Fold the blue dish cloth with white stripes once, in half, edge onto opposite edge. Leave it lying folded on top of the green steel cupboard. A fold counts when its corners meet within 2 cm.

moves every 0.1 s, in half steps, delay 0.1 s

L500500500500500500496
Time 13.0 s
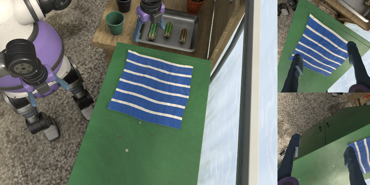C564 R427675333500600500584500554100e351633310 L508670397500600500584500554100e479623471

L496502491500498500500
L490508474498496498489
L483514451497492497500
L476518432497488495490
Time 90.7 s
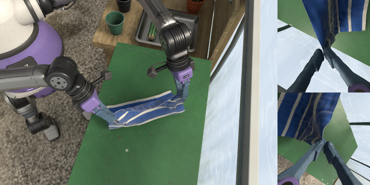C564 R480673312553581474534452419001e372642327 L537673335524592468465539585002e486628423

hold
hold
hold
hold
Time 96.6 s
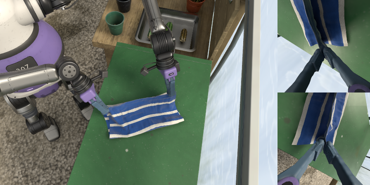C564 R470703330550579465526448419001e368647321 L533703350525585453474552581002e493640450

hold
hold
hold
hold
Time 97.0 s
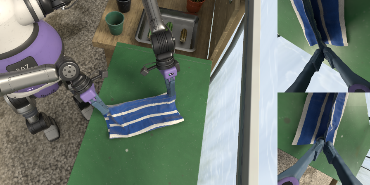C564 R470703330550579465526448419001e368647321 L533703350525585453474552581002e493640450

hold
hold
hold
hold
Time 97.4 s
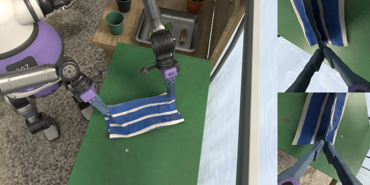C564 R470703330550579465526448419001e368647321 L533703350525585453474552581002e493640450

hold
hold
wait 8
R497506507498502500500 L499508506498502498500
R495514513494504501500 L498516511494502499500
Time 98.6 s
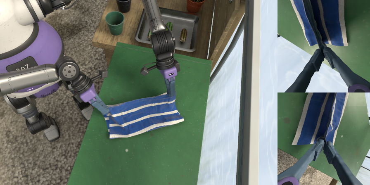C564 R470704331550579464525447419001e369647321 L532704350525585453475553581002e493640451

R492522520490504502500 L495522515492502500500
R491526523490506502500 L493526516492504500500
R489528523490506502500 L494528518490504500500
R489528523488506503500 L494530520490504500500
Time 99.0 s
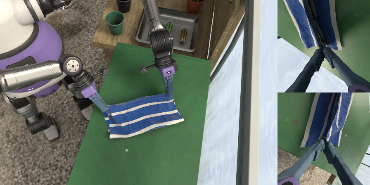C564 R468708335547577458523443421001e371647324 L531709353524582447476557578002e493644455

R489528523488506503500 L494530518490504500500
R490526521490506502500 L494528518492504500500
R493522516492504502500e511514514 L495522513494502499500
R494516512494502501500e509524504 L498516509494502499500
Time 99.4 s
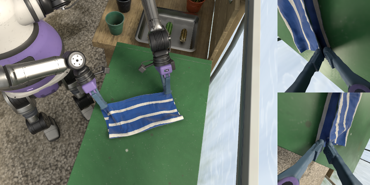C564 R466714340544574450521437425001e375649329 L530715357523578441479563575002e493650462

R495508507498502500500e504518499 L499510504
R498504502
hold
hold
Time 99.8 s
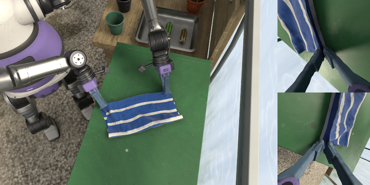C564 R466716341543574448521436426001e376652330 L530717358522576439479564574002e493651464

hold
hold
hold
hold
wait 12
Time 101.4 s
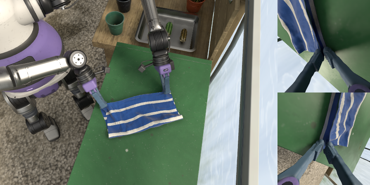C564 R466716341543574448521436426001e376652330 L530717358522576439479564574002e493651464

hold
hold
hold
hold
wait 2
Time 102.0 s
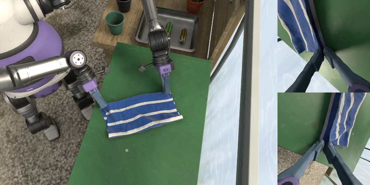C564 R466716341543574448521436426001e376652330 L530717358522576439479564574002e493651464

hold
hold
hold
hold
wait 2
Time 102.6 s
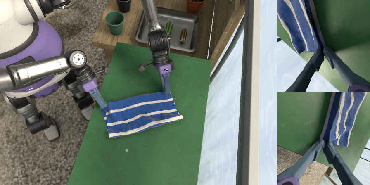C564 R466716341543574448521436426001e376652330 L530717358522576439479564574002e493651464

hold
hold
hold
hold
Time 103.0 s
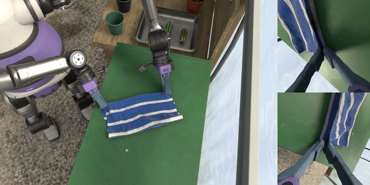C564 R466716341543574448521436426001e376652330 L530717358522576439479564574002e493651464

hold
hold
hold
hold
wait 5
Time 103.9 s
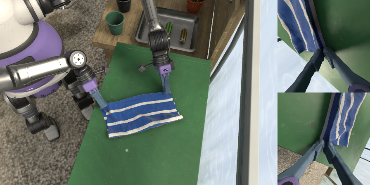C564 R466716341543574448521436426001e376652330 L530717358522576439479564574002e493651464

hold
hold
hold
hold
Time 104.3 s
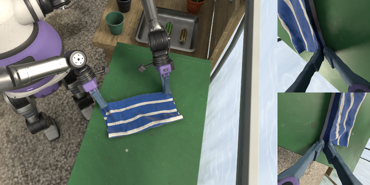C564 R466716341543574448521436426001e376652330 L530717358522576439479564574002e493651464

hold
hold
hold
hold
hold
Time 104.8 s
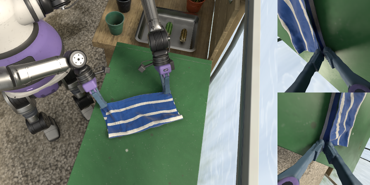C564 R466716341543574448521436426001e376652330 L530717358522576439479564574002e493651464

hold
hold
hold
hold
hold
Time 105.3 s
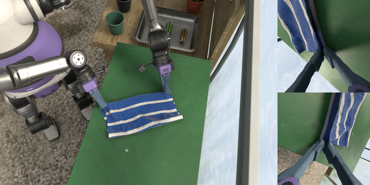C564 R466716341543574448521436426001e376652330 L530717358522576439479564574002e493651464

hold
hold
hold
hold
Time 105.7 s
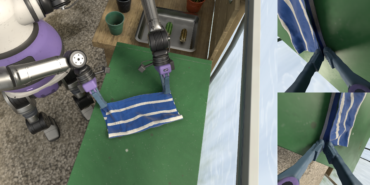C564 R466716341543574448521436426001e376652330 L530717358522576439479564574002e493651464

hold
hold
hold
hold
hold
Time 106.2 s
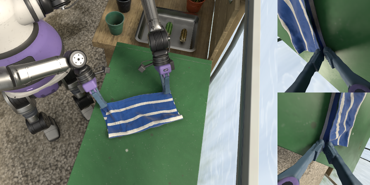C564 R466716341543574448521436426001e376652330 L530717358522576439479564574002e493651464

hold
hold
hold
hold
hold
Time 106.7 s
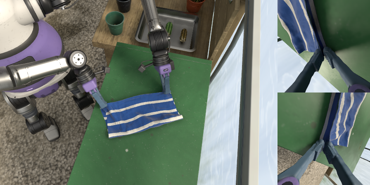C564 R466716341543574448521436426001e376652330 L530717358522576439479564574002e493651464

hold
hold
hold
hold
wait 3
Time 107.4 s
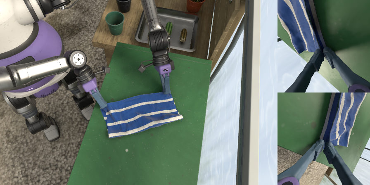C564 R466716341543574448521436426001e376652330 L530717358522576439479564574002e493651464

hold
hold
hold
hold
hold
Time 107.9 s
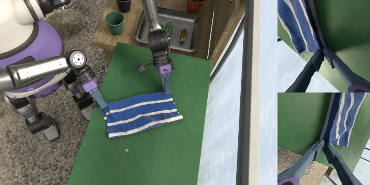C564 R466716341543574448521436426001e376652330 L530717358522576439479564574002e493651464

hold
hold
hold
hold
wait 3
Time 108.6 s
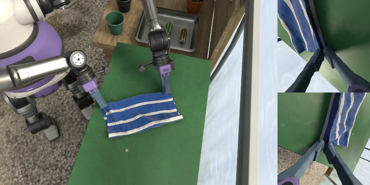C564 R466716341543574448521436426001e376652330 L530717358522576439479564574002e493651464

hold
hold
hold
hold
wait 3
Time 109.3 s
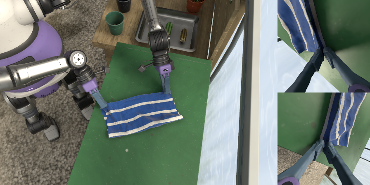C564 R466716341543574448521436426001e376652330 L530717358522576439479564574002e493651464

hold
hold
hold
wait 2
R494500501 L500502502
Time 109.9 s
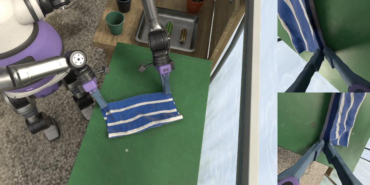C564 R466716341543574448521436426001e376652330 L530717358522576439479564574002e493651464

R490502502500500500512 L499502504500500500511
R492498502 L501498504
R495494503500500500515 L501494504500500500513
R498494509 L497494507
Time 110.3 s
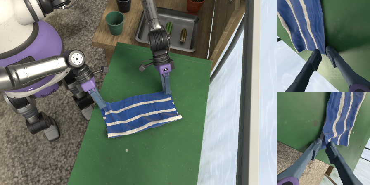C564 R464716341543574448521436426016e375651329 L530716359522576439479564574016e493652465

R495496515 L495496513
R491496523505494495500 L493496522
R487494525512490491506 L490494527500500500507
R489488517515492493500 L492488518506498501500
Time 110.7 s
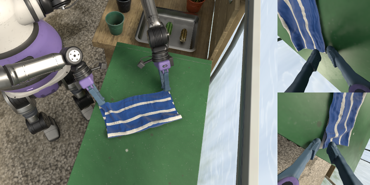C564 R462715346548574453521438424022e374650327 L528715363522576439479564574023e491655471

R496480509516494496510 L496482509515498503510
R499472506520494499500 L499472504522498505500e505474476
R499464504527494500513 L497466505526498506513
R498456502529494502500 L493460504530496505500
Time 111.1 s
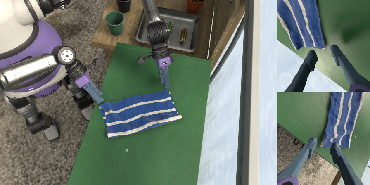C564 R462710348551579465524448418037e370649322 L528710365521584449476555580037e492653469

R500454498531494501510 L492456502532496505510
R501456494529494500500 L493458497530496505500
R503460493524494499505 L493462495526496506505
R503468495518496500500 L493470497521498503500
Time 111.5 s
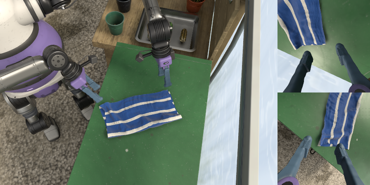C564 R462699347552584487528469409060e363650314 L526700365518594473472532590061e491639456

R501476494515498501500 L495478497515500503500
R502488498508498500500
R502496498 L500498500
hold
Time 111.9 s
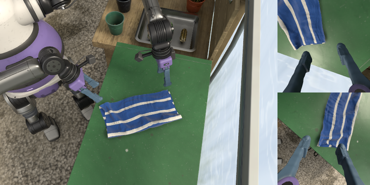C564 R462695346552585494529476408060e362650312 L525697365517596479471525592061e491635452

hold
L500500498502500500500
hold
hold
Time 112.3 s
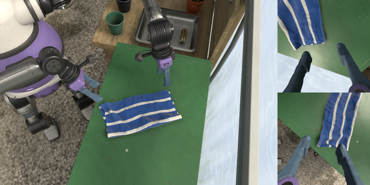C564 R462695346552585494529476408060e362650312 L525697364517596480471524593061e491635451

hold
L500500502
hold
hold
hold
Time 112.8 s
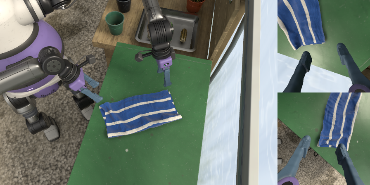C564 R462695346552585494529476408060e362650312 L525697365517596480471524593061e491635451

hold
hold
hold
hold
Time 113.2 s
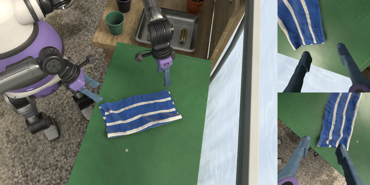C564 R462695346552585494529476408060e362650312 L525697365517596480471525593061e491635451

hold
hold
hold
hold
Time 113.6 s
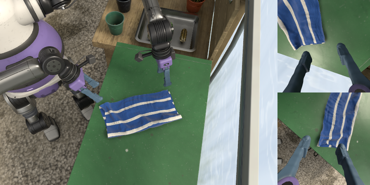C564 R462695346552585494529476408060e362650312 L525697365517596480471525593061e491635451

done
